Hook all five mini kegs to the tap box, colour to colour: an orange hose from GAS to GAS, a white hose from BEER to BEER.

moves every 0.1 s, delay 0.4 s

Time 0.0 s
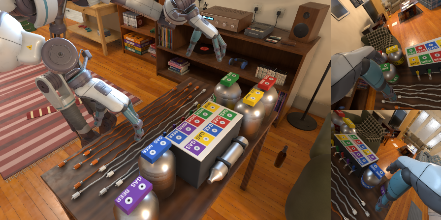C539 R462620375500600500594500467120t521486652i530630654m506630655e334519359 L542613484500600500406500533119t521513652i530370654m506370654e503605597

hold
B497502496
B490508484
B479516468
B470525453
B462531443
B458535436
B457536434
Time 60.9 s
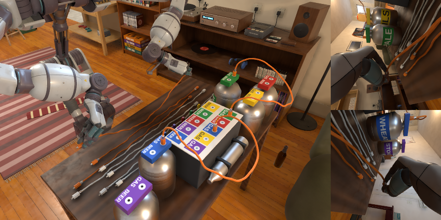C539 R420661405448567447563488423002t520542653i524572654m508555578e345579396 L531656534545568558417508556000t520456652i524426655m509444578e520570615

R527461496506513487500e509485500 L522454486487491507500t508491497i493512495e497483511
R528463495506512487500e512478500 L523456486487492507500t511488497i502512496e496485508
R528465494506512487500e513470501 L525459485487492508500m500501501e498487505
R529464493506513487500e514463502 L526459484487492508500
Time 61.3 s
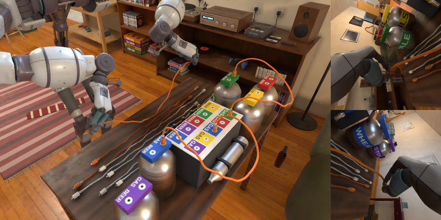C539 R430646406453579460548485413002t520542653i524572654m508555578e347574395 L537637530532580550411507545000t514453651i527427655m509444578e519562624

R530466492506513487500t504517495i503483494e514462503 L526463483487492508500
R531469491506512487500t504520493i503480492e513463504 L526464481487492507500t504484495i502514495
R532471491506512487500t504524492i504477491e514460506 L528466479487491507500t503486496i502512496
R534472491507512486500t505527490i505475489e514466507 L529467478487491507500t503484495i502514495
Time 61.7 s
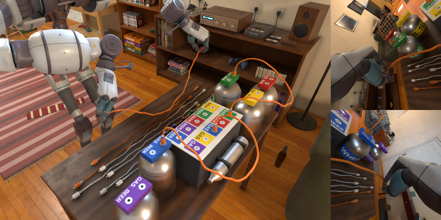C539 R442631404463589475528485405002t519542653i524572654m508555578e352562396 L546620523516591538406503533001t520457653i524426655m509444578e518556626

R536474491507513486500t505529489i505472488e514480506 L531469477487492507500t504481494i503517494
R537477491506513486500t506530488i505470486e516494505 L532470476487492507500t504478492i503520492
R540481492506512487500e519502505 L534473474487492507500t505475491i504523491
R544483493506512487500e524502507 L536475472487491507500t506472489i505526489
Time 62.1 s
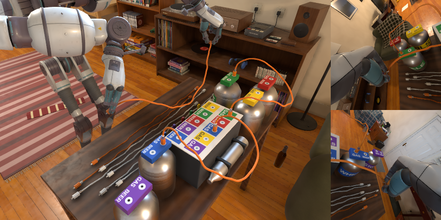C539 R455618401477597489508490401001t519542653i524572654m508555578e359547398 L557605514502598522402497521001t521457653i524426655m509444578e519552622

R546489496506512487500e526504508 L538478469487492507500t506470487i505529487
R548494499505512487500e530505510 L539483468487492507500
R549499502505511487500 L541486467488492506500
R549502505505510488500t509530488 L542490468489493505500t508473489i500530486
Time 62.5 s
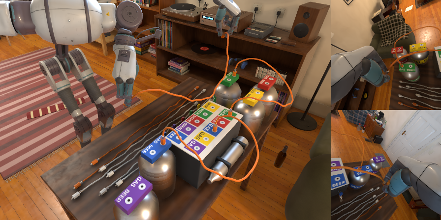C539 R472609398495600501489500401000t518543652i525571654m508555578e367545400 L570593503489599503401489510000t520456652i524426654m509444578e520550613

R548509508504509490500 L544497468490494504500
R547512511503508491500e536511517 L546503470492494503500t511473489e500502451
R547516515502505494500e538510520 L547513474495496502500e497502448
R546518517500502496500e540511523 L546520481497498500500
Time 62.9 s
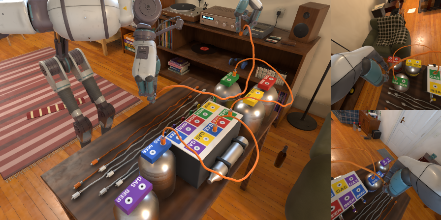C539 R493607397513599508473512404000t518543652i525571654m508555578e381549405 L585586488478596485402478501000t517453651i530426655m509444578e521549597

R544522521498501497500e540514525 L542531493497499497500
R542523523495500495500 L538538504496500494500
R538524525491500493500 L531543518493500491500t512472489i503530487
R535527527489500490500 L524544527490499488500
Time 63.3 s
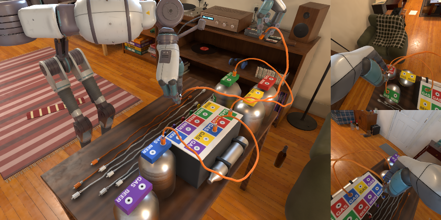C539 R513612402524596511465519408000t518543653i525571654m508555578e397553413 L604588476473593474404472498000t518454651i527426655m509444578e520551575

R532527526488499489500 L517542532488499488500
R528528525488499489500 L510540531488500489500t510471488i506529488e502530563
R523527520489500490500t509530488i505471487 L506537527490500490500e499524554
R518528516492500492500 L502535521492500492500
